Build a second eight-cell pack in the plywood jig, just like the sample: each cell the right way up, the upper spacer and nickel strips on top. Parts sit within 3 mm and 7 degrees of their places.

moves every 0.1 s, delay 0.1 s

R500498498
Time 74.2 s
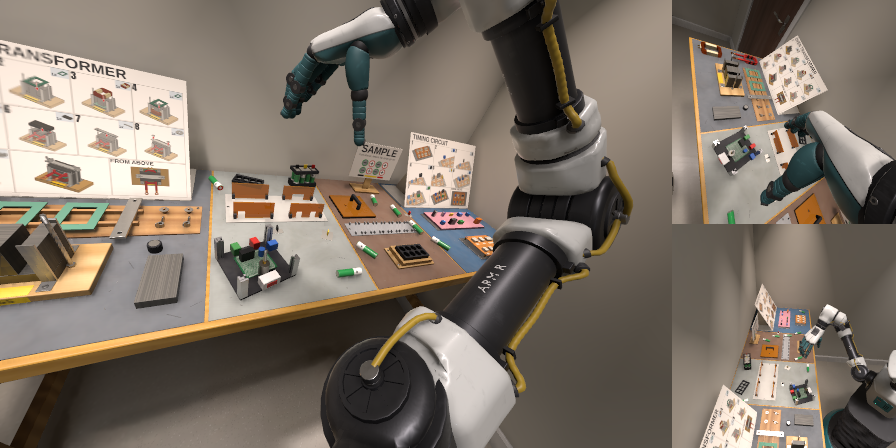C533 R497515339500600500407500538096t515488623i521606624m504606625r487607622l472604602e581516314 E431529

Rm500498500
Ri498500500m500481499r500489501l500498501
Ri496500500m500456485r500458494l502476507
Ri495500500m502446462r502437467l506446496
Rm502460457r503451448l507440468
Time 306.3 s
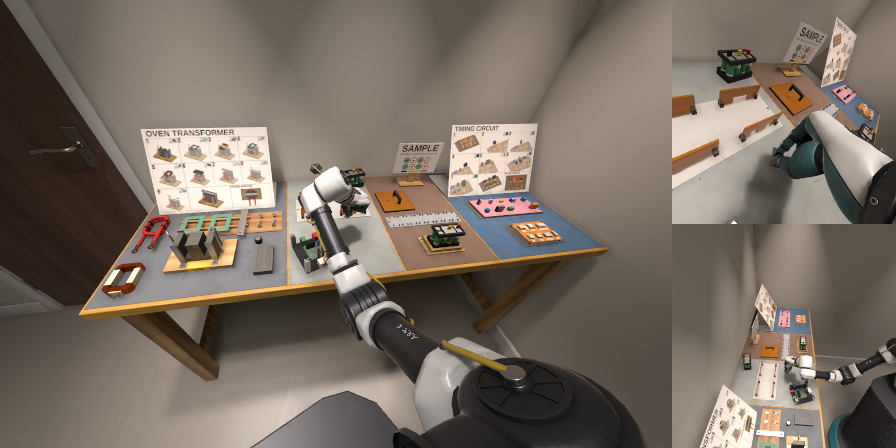C541 R516619403495598517575492566000t515539624i517552626m507544563r490543556l478542550e520609308 E470538

R519489498500479501500
R520489498499480500500
R520490498499480500500
R519489498500480501500
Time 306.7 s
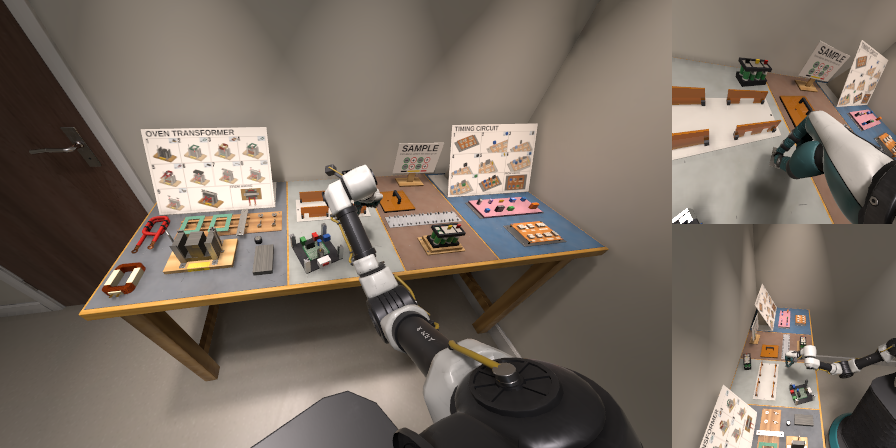C541 R523615402490598514552493585000t515539624i517552626m507544563r490543556l478542550e535612308 E470538

R519489498500480501500
R519489498500480500500
R519489499499480500500
R519488499499480501500
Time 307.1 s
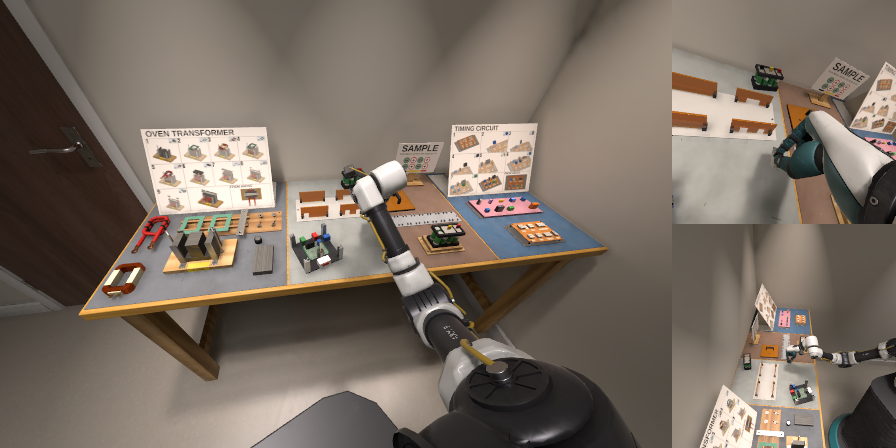C541 R531612402486598510526494596000t515539624i517552626m507544563r490543556l478542550e554609309 E470538

R519488498499480501500
R519489498500480501500
R519489498500480501500
R516491498500484501500
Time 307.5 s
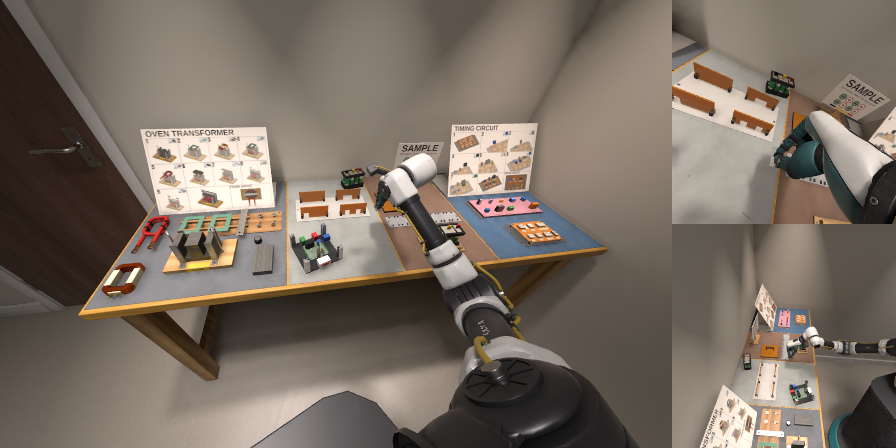C541 R539608402484599505498495600000t515539624i517552626m507544563r490543556l478542550e574599308 E470538

R508494499500492501500
hold
hold
R499498499
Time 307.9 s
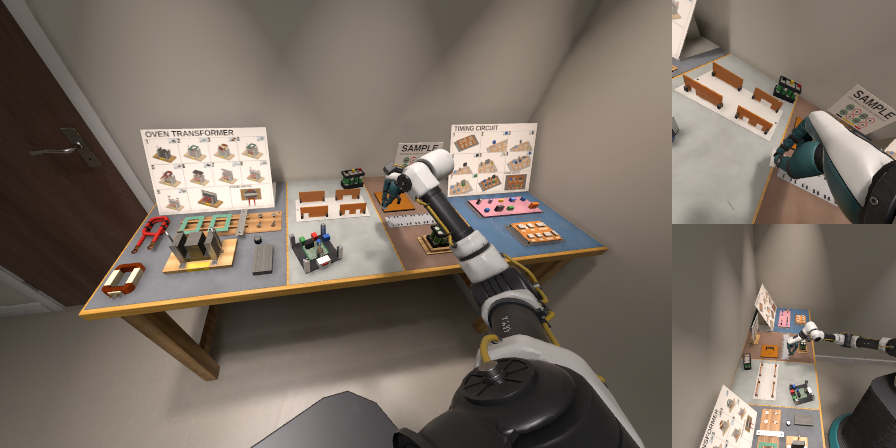C541 R543606401482598502483495598000t515539624i517552626m507544563r490543556l478542550e583591307 E470538

B499499499
Rt503512496i502489496m500501500 B495496490
B486490474
B478484458
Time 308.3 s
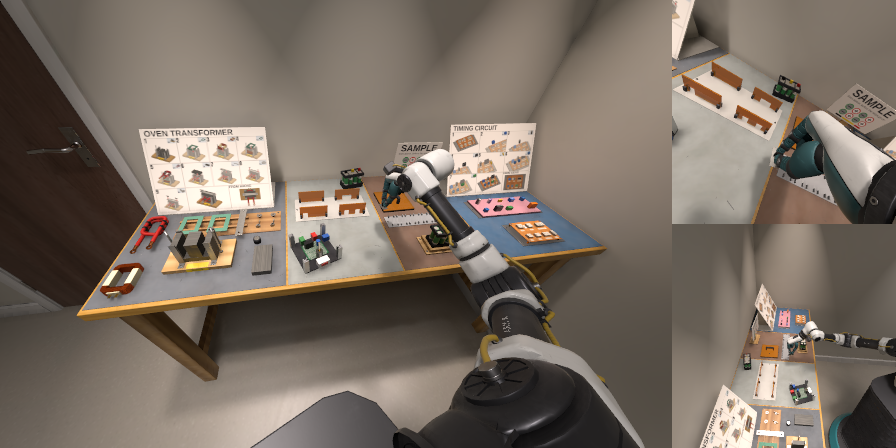C541 R543606401482598502484495599000t515539624i517552626m507545563r490543556l478542550e584591306 E470538

B473481450
B474481452
B480485463
B490492481
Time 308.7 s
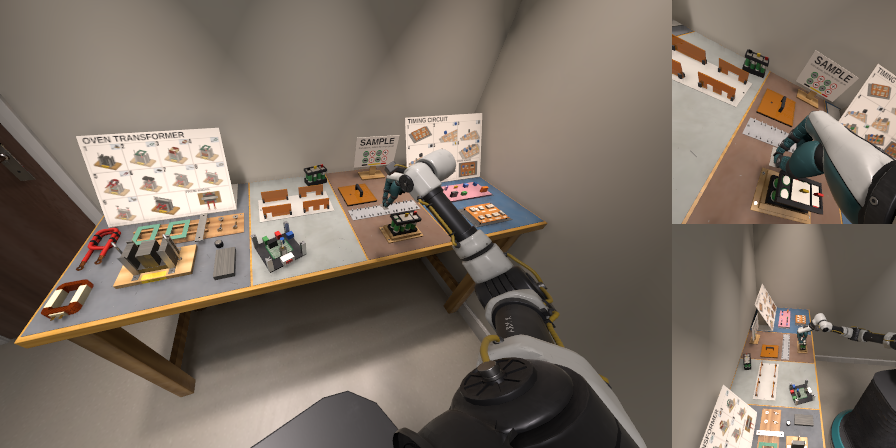C541 R543606401482598502484495599000t515539624i517552626m507545563r490543556l478542550e583590306 E470538

hold
hold
hold
hold
